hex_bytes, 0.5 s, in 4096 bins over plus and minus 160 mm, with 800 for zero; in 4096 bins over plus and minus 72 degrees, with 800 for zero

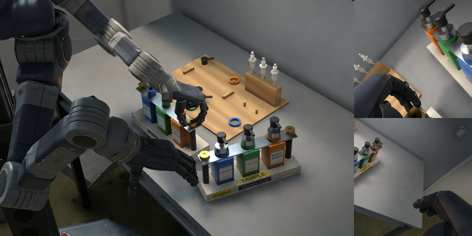R -90 776 762, 0 100 0, 92 0 38, 96, tips 15 -12 123, 21 106 124, 4 106 125, -13 107 122, -28 104 102. L -31 1014 1238, 0 100 -1, -95 0 -30, 25, tips 15 -26 124, 24 -66 125, 6 -67 126, -9 -40 66, -21 -40 59. Base. Camera 1160, -5 63 78, 100 7 0

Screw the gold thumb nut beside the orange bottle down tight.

8048027FE8008008000008008008008008008008008008008008008008008008008008007FC7FA7FA969ED280A7937EB7F883A7F980183F7ED8008008008098007F4800800800
